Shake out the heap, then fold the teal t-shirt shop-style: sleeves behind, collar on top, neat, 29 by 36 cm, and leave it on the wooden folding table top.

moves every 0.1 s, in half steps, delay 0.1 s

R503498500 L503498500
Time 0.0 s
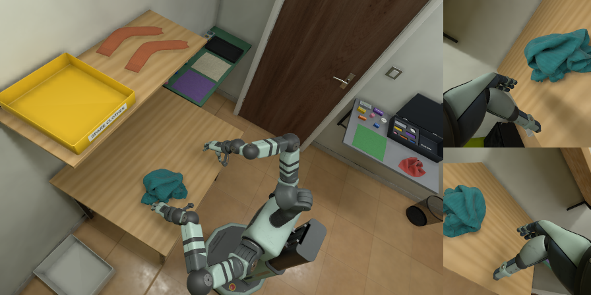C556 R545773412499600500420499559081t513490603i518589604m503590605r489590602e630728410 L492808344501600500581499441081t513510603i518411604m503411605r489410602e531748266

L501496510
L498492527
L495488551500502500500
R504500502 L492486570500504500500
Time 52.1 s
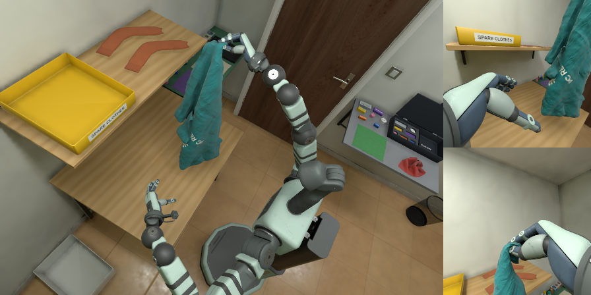C556 R528625429406530518499446584000t512532605i518541605m504540605r490539602e619675388 L493736343549555567574515434081t512510603i518411604m503410605r489410602e531732242

R510514499500474500500e540502561
R504516499500474500500
R503516500500474500500
R503514500500476500500
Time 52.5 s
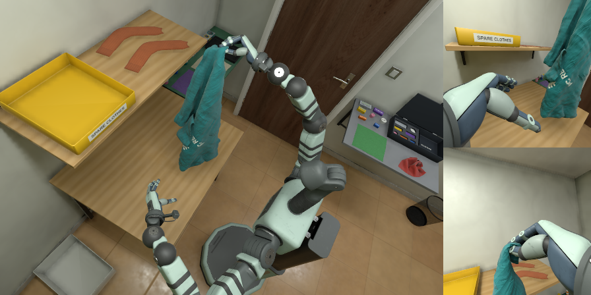C556 R529628429404529498482446582000t512532605i518541605m504540605r490539602e632675404 L493736344549555567574515434081t512510603i518411604m503410605r489410602e531731242

R506514500500476500500
R508514500499474501500
R508512500499474501500
R507514502500476500500
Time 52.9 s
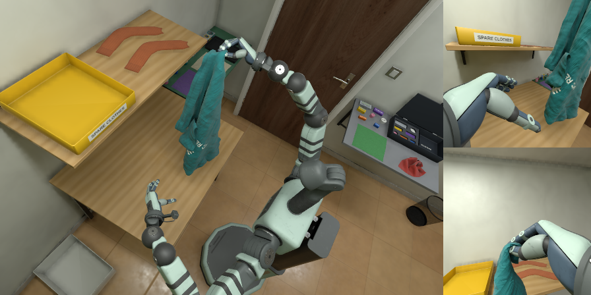C556 R529631428406529483469446578000t512532605i518541605m504541605r490539602e635677411 L493736343549555567574515434081t512510603i518411604m503410605r489410602e531732242

R504514502500476500500
R503514500499476501500
R503514500499476501500
R506514500500474500500t506536479
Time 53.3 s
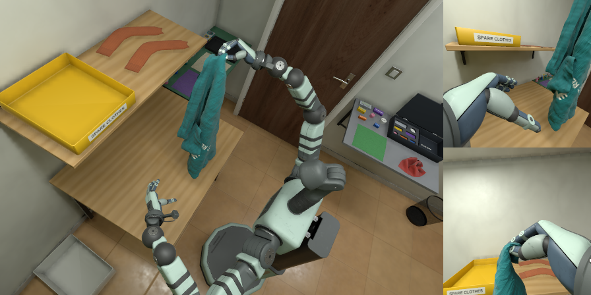C556 R529635428410529467456446572000t512532605i518541605m504541605r490539602e637681418 L493736343549555567574515434081t512510603i518411604m503410605r489410602e531732242

R506514500500474500500
R504514502500474500500
R504514502499476501500
R504514502499476501500
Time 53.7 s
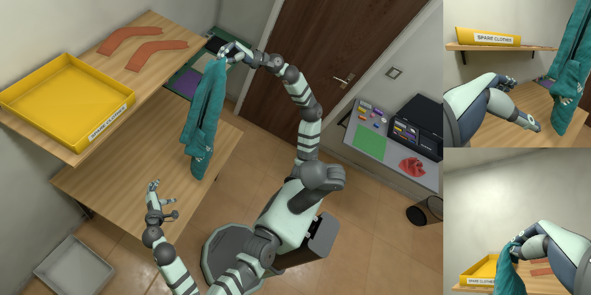C556 R529638427418529451443446562000t512533605i518541605m504541605r490539602e636685423 L493736344549555567574515434081t512510603i518411604m503410605r489410602e531732242

R503514500500476500500
R504514499500476500500
R504514499500476500500
R504510502500480500500
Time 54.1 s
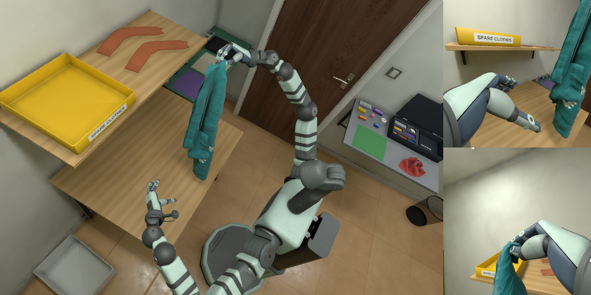C556 R529641427428529437433446551000t512533605i518541605m504541605r490539602e633689427 L493736344549555567574515434081t512510603i518411604m503410605r489410602e531732242

R503508500500484500500
hold
hold
hold
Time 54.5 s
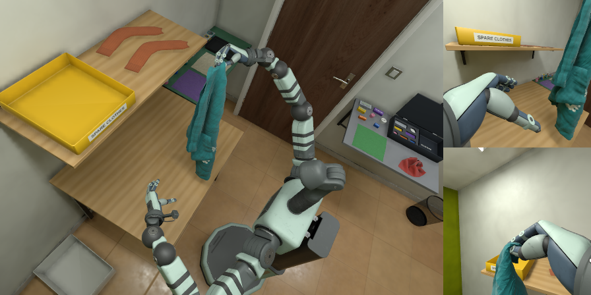C556 R529643427435529430428446544000t512533605i518541605m504541605r490539602e630691428 L493736344549555567574515434081t512510603i518411604m503410605r489410602e531732242

hold
hold
R506498500
R506496500
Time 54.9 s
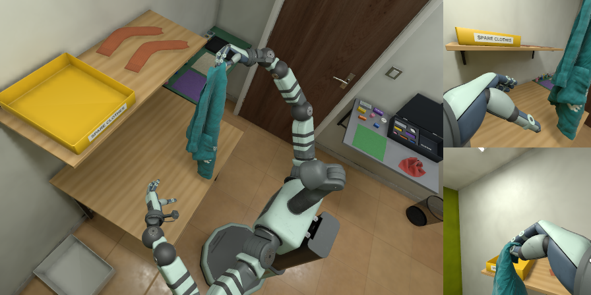C556 R530643427435529430428446544000t512533605i518541605m504541605r490539602e630691428 L493736343549555567574515434081t512510603i518411604m503410605r489410602e531732242

R507496499
hold
hold
hold
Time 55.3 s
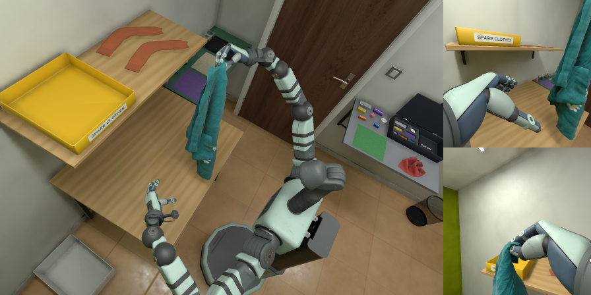C556 R530643427435529430428446544000t512533605i518541605m504541605r490539602e630691428 L493736344549555567574515434081t512510603i518411604m503410605r489410602e531732242

hold
hold
hold
hold
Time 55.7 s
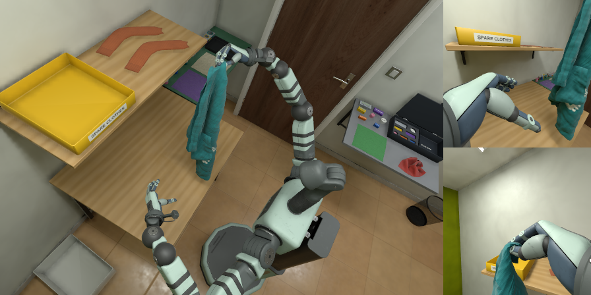C556 R530643427435529430428446544000t512533605i518541605m504541605r490539602e630691428 L493736344549555567574515434081t512510603i518411604m503410605r489410602e531732242

R506498500
hold
hold
hold
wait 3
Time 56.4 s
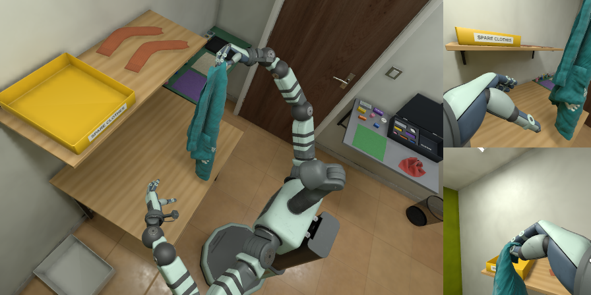C556 R530643427435529430428446544000t512533605i518541605m504541605r490539602e630691428 L493736344549555567574515434081t512510603i518411604m503410605r489410602e531732242

hold
hold
hold
hold
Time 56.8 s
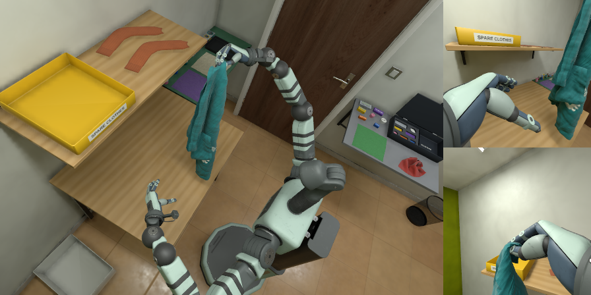C556 R530643427435529430428446544000t512533605i518541605m504541605r490539602e630691428 L493736343549555567574515434081t512510603i518411604m503410605r489410602e531732242

hold
hold
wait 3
L509498513501498499500i500501500m500501500r500501500
L513500529503498494500t500499500i500503501m500502500r500502500
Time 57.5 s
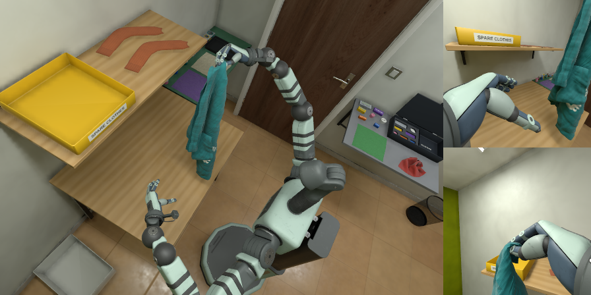C556 R530643427435529430428446544000t512533605i518541605m504541605r490539602e630691428 L493736343549555567574515434081t512510603i518411604m503410605r489410602e531732242

L519502547505496490500i500504501m500501500r500503500
L522502559508494488500t500490503i500509502m500505501r500504500
L524502565509494486500t500496501i500503500m500503500r500502500
L524502565509494486500t500496501i500502500m500505500r500504500
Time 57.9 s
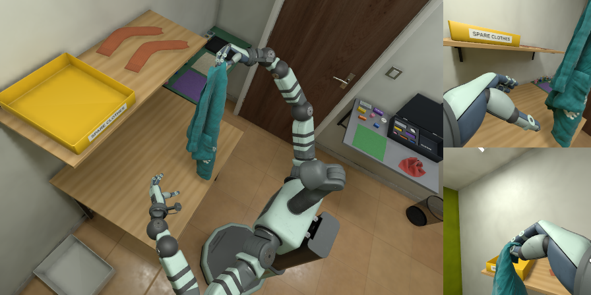C556 R530643427435529430428446544000t512533605i518541605m504541605r490539602e630691428 L496736353551549571576512437081t512508604i518416605m503412605r489414602e529730244

L526504563508494485500t500499499i500500499m500504499
L526502563508494485500t500497500i500502500m500501500r500505500e476494536
L526502563508494488500t501485501i500509501m500503500r500504500
L524504565508496488500t500499500i500502500m500503500r500502500
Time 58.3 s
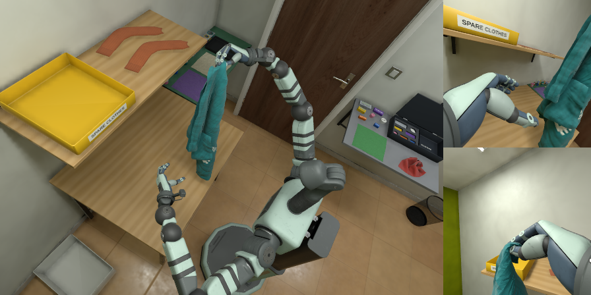C556 R530643427435529430428446544000t512533605i518541605m504541605r490539602e630691428 L500737366552540575580507441072t512503605i518419605m503417605r489418602e525728251

L524502565509496486500t500498500i500503500m500505500r500503500
L523502560509494486500t500502499i500501499m500505500r500504500
L521502549506494489500t500497500i500502500m500501500
L516500535505496493500t501485500i500508500m500504500
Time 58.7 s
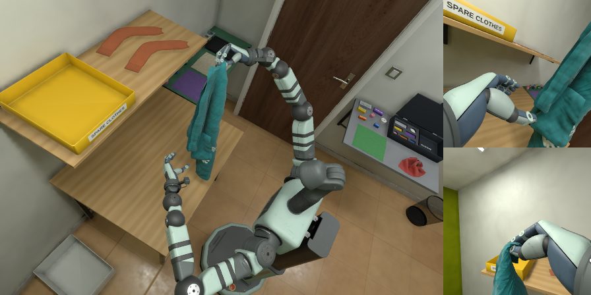C556 R530643427435529430428446544000t512533605i518541605m504541605r490539602e630691428 L505737380553530579583502444063t513498605i518424605m503422605r489422602e520726260

L511498517t500500499i501500500m500502500
L504498504501500499500t500495500i500503500m500503500
Lt499507499i500496500m500501500
Lt500505500
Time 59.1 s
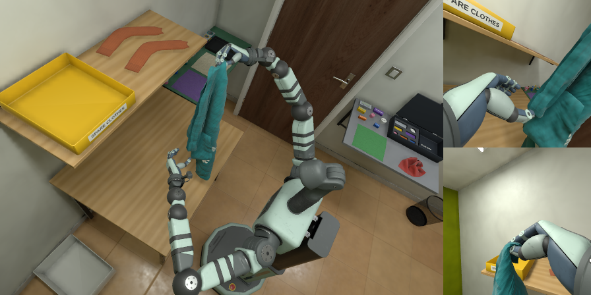C556 R530643427435529430428446544000t512533605i518541605m504541605r490539602e630691428 L507737385553526581584500445053t513492605i518427605m503425605r489424602e519726263

Lm500499500
hold
L504498499
hold
L504498499
L504498499
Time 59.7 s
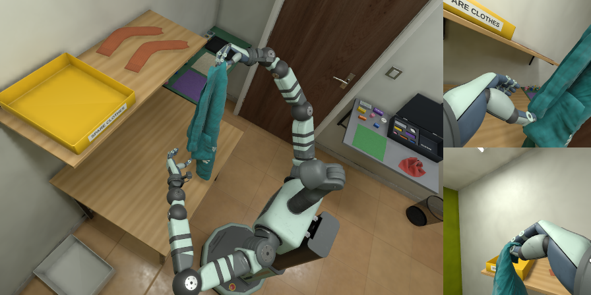C556 R530643427435529430428446544000t512533605i518541605m504541605r490539602e630691428 L507737385553526581584500445060t513497605i518425606m503424605r489424602e519726263

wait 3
L508502506
L515504516t500501500i500498500m500499500r500499500
L520510528
L526512536t500502500i500498500m500498500r500498500
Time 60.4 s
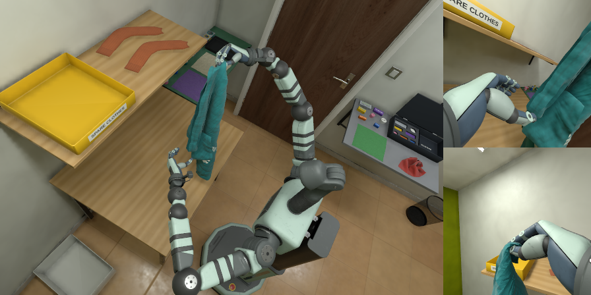C556 R530643427435529430428446544000t512533605i518541605m504541605r490539602e630691428 L508738387553526581584500445061t513497605i518424606m503424605r489424602e518725265

L528512539t500502500
L530514538t500503500i500498500m500498500r500498500
L528514536t500502500
L528512536501500499500m500498500r500498500e489506541
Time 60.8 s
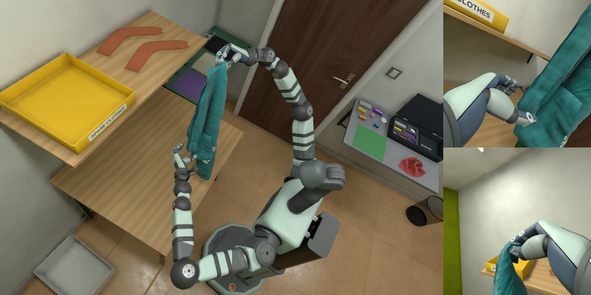C556 R530643427435529430428446544000t512533605i518541605m504541605r490539602e630691428 L513741395553526581584500445065t513499605i518422606m503422605r489422602e516724272

L523510531
L516506520
L508502509
hold
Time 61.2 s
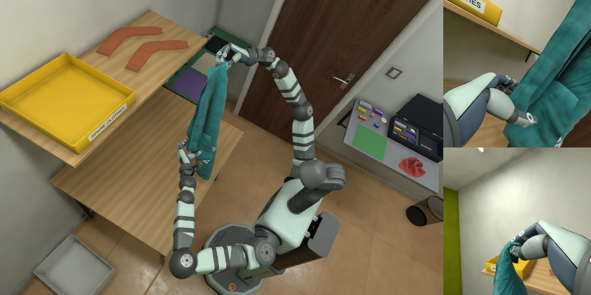C556 R530643427435529430428446544000t512533605i518541605m504541605r490539602e630691428 L517743402553526581584500445068t513501605i518421606m503420605r489420602e514725278

L503498497
hold
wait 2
Lt500497500i500502500m500504500r500503500
Lt500496500i500504500m500505500r500505500
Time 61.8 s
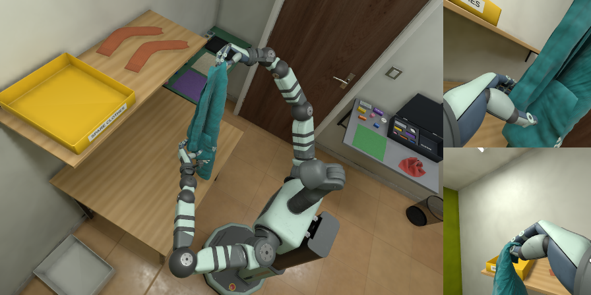C556 R530643427435529430428446544000t512533605i518541605m504541605r490539602e630691428 L518743402553526581584500445068t513501605i518421606m503420605r489420602e514725279

Lt500496500m500505500r500505500
Lt500496500i500504500m500505500r500505500
Lt500496500i500504500m500505500r500505500
Lt500496500i500504500m500505500r500505500
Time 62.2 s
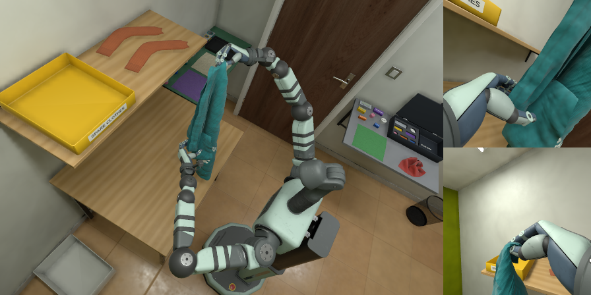C556 R530643427435529430428446544000t512533605i518541605m504541605r490539602e630691428 L518743402553526581584500445057t513496605i518426606m503427605r489426602e514725279

Lt500496500i500504500m500505500r500505500
Lt500496500i500504500m500505500r500505500
Lt500496500i500504500m500505500r500505500
Lt500496500i500504500m500505500r500505500
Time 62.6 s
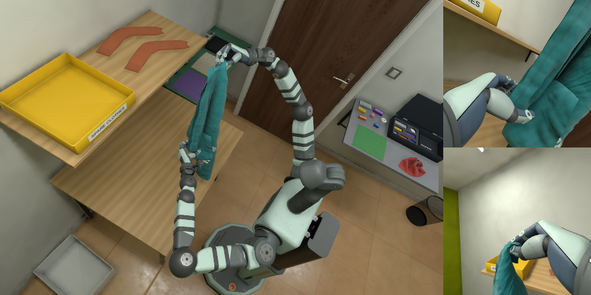C556 R530643427435529430428446544000t512533605i518541605m504541605r490539602e630691428 L518743402553526581584500445047t513491605i518431606m503433605r489432602e514725279

Lt500496500i500505500m500505500r500505500
Lt500496500i500505500m500505500r500505500
Lt500496500i500505500m500505500r500505500
Lt500496500i500506500m500505500r500505500
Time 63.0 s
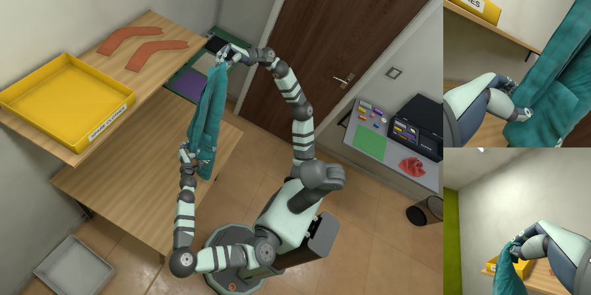C556 R530643427435529430428446544000t512533605i518541605m504541605r490539602e630691428 L518743402553526581584500445037t513487605i518436606m503439605r489438602e514725279

Lt500495500i500506500m500505500r500505500
Lt500495500i500506500m500505500r500505500
Lt500495500i500506500m500505500r500505500
Lt500495500i500506500m500505500r500505500
